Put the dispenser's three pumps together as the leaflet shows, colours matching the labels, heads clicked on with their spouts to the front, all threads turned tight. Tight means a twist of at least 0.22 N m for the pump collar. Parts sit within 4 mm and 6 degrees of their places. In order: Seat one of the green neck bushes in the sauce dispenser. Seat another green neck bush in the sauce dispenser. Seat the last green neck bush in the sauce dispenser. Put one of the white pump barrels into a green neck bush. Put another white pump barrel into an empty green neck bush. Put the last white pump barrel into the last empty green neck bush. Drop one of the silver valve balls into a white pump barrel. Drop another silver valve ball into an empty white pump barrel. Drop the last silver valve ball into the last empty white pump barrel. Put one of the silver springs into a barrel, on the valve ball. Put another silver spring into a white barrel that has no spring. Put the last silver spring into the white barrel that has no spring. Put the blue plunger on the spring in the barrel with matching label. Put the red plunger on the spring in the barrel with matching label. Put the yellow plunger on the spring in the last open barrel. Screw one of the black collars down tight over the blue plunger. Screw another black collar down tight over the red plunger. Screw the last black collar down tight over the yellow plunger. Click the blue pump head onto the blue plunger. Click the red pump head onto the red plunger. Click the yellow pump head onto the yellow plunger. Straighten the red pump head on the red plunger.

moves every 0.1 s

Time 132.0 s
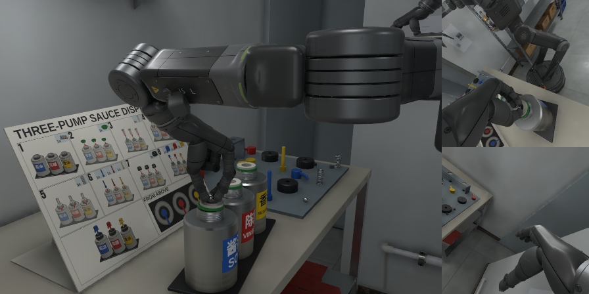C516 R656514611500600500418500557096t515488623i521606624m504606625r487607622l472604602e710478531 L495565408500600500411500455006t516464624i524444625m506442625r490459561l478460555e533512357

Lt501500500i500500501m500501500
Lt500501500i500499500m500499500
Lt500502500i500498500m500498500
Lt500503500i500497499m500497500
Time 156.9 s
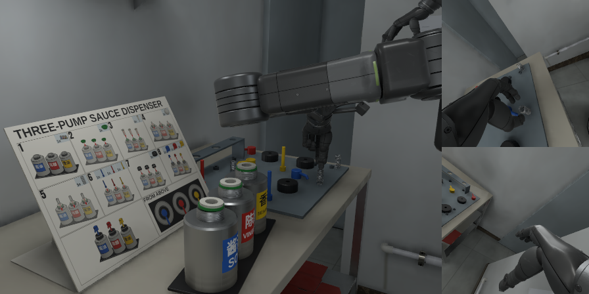C516 R656514612500600500418500557096t515488623i521606624m504606625r487607622l472604602e710478531 L569588521500600500478500403032t515477625i524430626m506430626r490460566l479461560e509532440

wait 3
L500498498
hold
hold
L500499498
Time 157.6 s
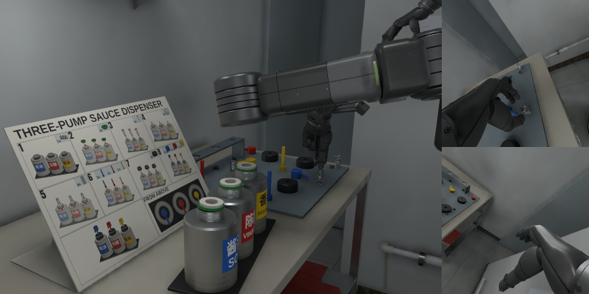C516 R656514612500600500418500557096t515488623i521606624m504606625r487607622l472604602e710478531 L569588520500600500478500403032t515477625i524430626m506430626r490460566l479461560e509532439

hold
L500499499
L500500499
L501506499
L501513498
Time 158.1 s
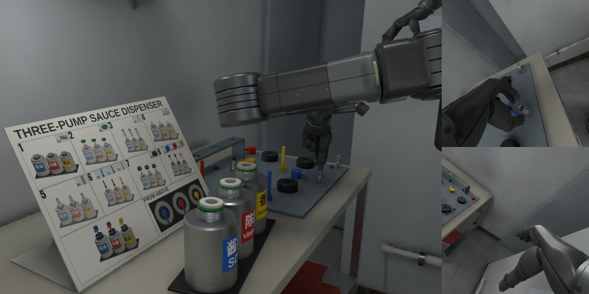C516 R656514612500600500418500557096t515488623i521606624m504606625r487607622l472604602e710478531 L569589520500600500478500403032t515477625i524430626m506430626r490460566l479461560e509532439

L501516498
L500514499
L500508499
hold
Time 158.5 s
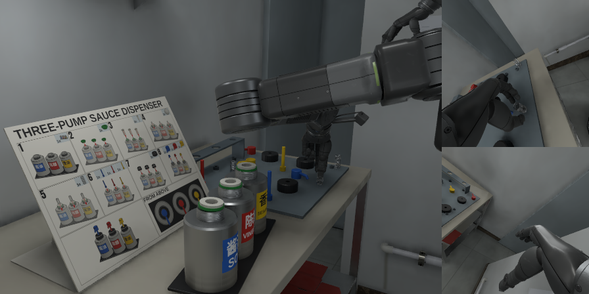C516 R656514612500600500418500557096t515488623i521606624m504606625r487607622l472604602e710478531 L569594520500600500478500403032t515477625i524430626m506430626r490460566l479461560e510535439

hold
hold
Lt500492500i500506500m500506500
hold
Lt500492499i500507499m500506499
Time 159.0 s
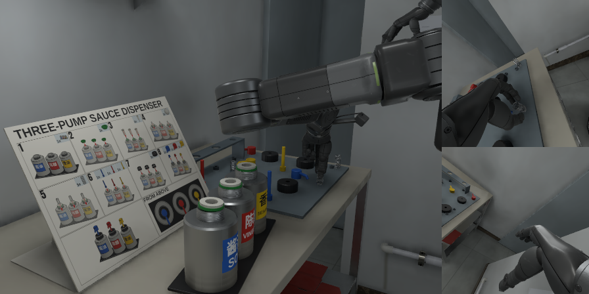C516 R656514612500600500418500557096t515488623i521606624m504606625r487607622l472604602e710478531 L569594520500600500478500403026t515474625i524432626m506433626r490460566l479461560e510535439

Lt500494499i500507499m500506499
Lt500495500i500506500m500506500
Lm500505500
Lt500500499i499500500m500501500
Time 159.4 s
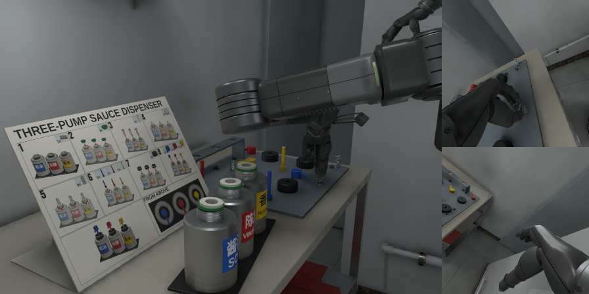C516 R656514612500600500418500557096t515488623i521606624m504606625r487607622l472604602e710478531 L569594520500600500478500403013t515468625i524440626m506440626r490460566l479461560e510535439

Lt500495498i499501499m500502498l500500499
Lt501490497i499503499m500503498r500500497l500500497
Lt501490497i499504499m500504498l501500497
Li499505498m500505498r500500497
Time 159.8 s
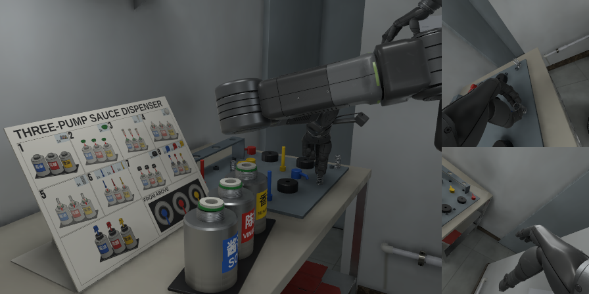C516 R656514612500600500418500557096t515488623i521606624m504606625r487607622l472604602e710478531 L569594520500600500478500403011t516466624i524440626m506440625r490460563l479461557e510535439

Lr500500497l501499497
hold
Lt500491498r500500497
Lr500500497l500500498
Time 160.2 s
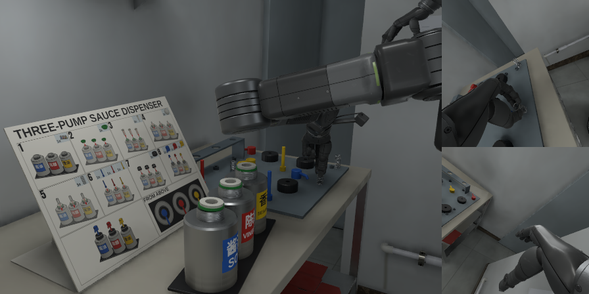C516 R656514612500600500418500557096t515488623i521606624m504606625r487607622l472604602e710478531 L569594520500600500478500403011t516466624i523440625m507440625r490460561l479460555e510535439

L500498499
L500489499r500499497l500500498
L498480496
L492474486501501500500
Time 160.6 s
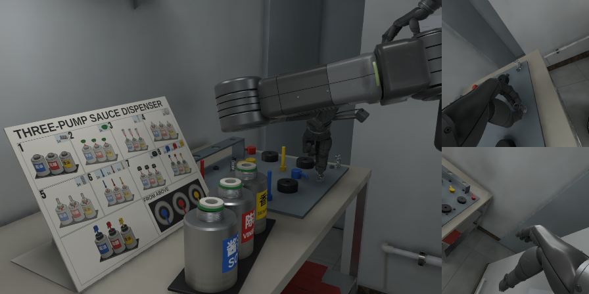C516 R656514612500600500418500557096t515488623i521606624m504606625r487607622l472604602e710478531 L569591520500600500478500403011t515466624i523440625m507440625r490459557l479460552e509533438

L484474475503502499500i500504499r499499499l500499499
L477477464504503499500
L473479457504504499500
L471482454504504498500t500491497r500498499l500499499
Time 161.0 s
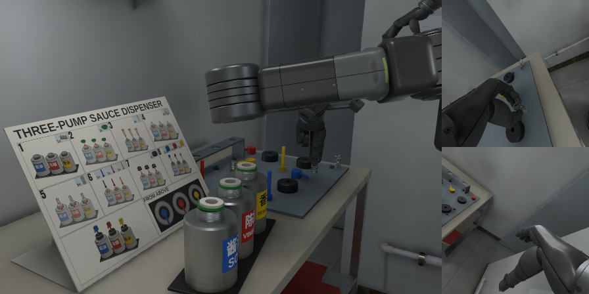C516 R656514612500600500418500557096t515488623i521606624m504606625r487607622l472604602e710478531 L561581507501600505474505404011t515466624i524440625m507440625r490458556l478459551e505525419

L470484453505504498500
L470484453505504498500
L471484454504504499500
L470484453504504499500e528474433
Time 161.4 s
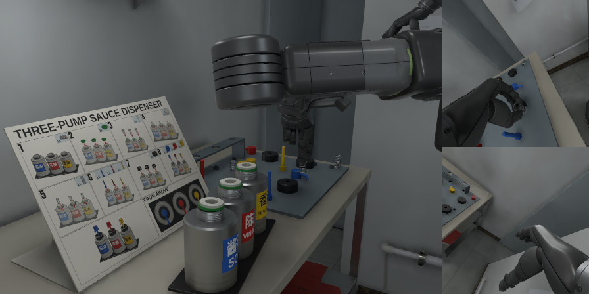C516 R656514612500600500418500557096t515488623i521606624m504606625r487607622l472604602e710478531 L549575488504599511469512406011t515466624i524440625m507440625r490457556l478458551e510514390

L470485453504504498500e534478436
L470484454505504498500
L470484454504505498500
L470484454504505498500
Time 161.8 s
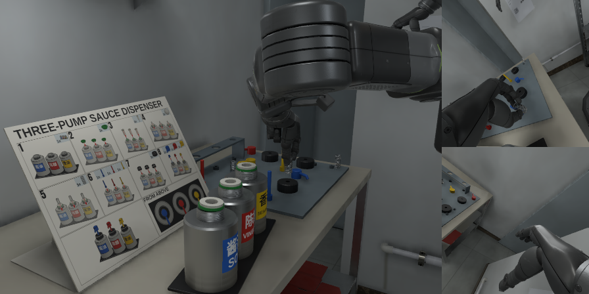C516 R656514611500600500418500557096t515488623i521606624m504606625r487607622l472604602e709479531 L536569470507598517464519408011t515466624i524440625m507440625r490457556l478458551e525506366

L471484454505505498500
L471485455505505498500
L471486454504505498500
L470487454504505497500
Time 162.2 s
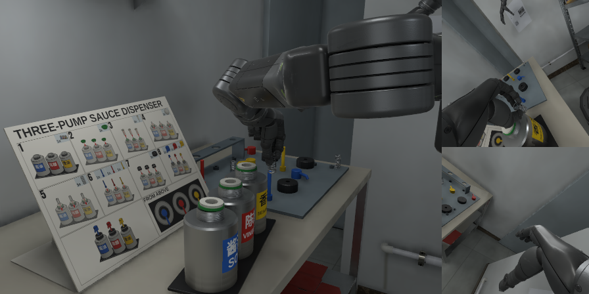C516 R656514611500600500418500557096t515488623i521606624m504606625r487607622l472604602e709479531 L524563451510596524460527412011t515466624i524440625m507440625r490457556l478458551e540510352

L470487454504505497500
L470487454503505497500
L470487454503505498500
L469488454503505498500
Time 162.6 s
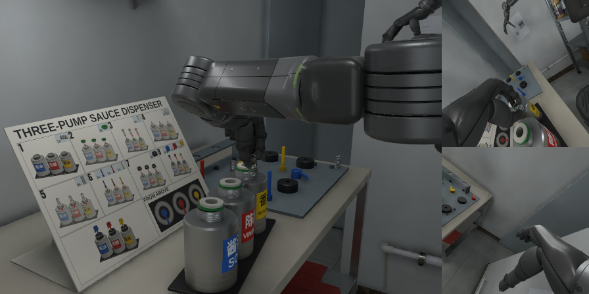C516 R656514611500600500418500557096t515488623i521606624m504606625r487607622l472604602e709479531 L512557432516594530456534417011t515466624i524440625m507440625r490457556l478458551e546514348

L469489454503505498500
L469491454503505497500
L470493456503505497500
L475499463502504497500
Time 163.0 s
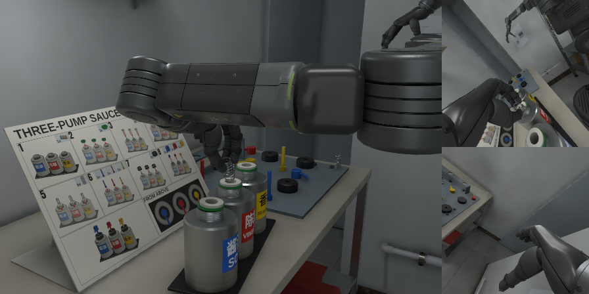C516 R656514611500600500418500557096t515488623i521606624m504606625r487607622l472604602e709479531 L502554416520592535453540421011t515466624i524440625m507440625r490457556l478458551e544516349

L481505472501503498500
L489512484
L495515494499502500500
L499510500
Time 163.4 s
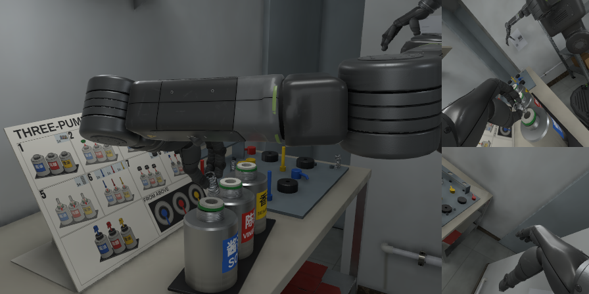C516 R656514611500600501418500557096t515488623i521606624m504606625r487607622l472604602e709479531 L495558405523590536451543424010t515466624i524440625m507440625r490457556l478458551e541518351

hold
L501500501
hold
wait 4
L501498502
